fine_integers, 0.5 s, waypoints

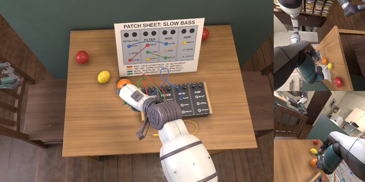R 616 -338 251, 17 19 -97, 57 78 26, 0, tips 25 43 133, 28 67 136, 9 56 78. L 647 152 250, 58 -50 -64, 65 76 0, 12, tips 24 -35 133, 26 -81 135, 9 -55 93. Base. Camera 332 -433 1154, 34 7 -94, 19 -98 0
61629,-33784,25076,9353,28702,3648,0,2486,4348,13302,2782,6658,13600,885,5626,7821,64699,15219,25002,7922,21551,-3711,1198,2363,-3543,13337,2585,-8105,13495,873,-5457,9278,0,0,0

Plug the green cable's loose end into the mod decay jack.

63499,-41932,29046,5368,26839,3293,42,2800,6377,12147,3229,4569,12130,887,5623,7831,64714,15195,24989,7925,21561,-3696,1198,2369,-3546,13345,2579,-8095,13496,873,-5461,9291,-3,-1,2
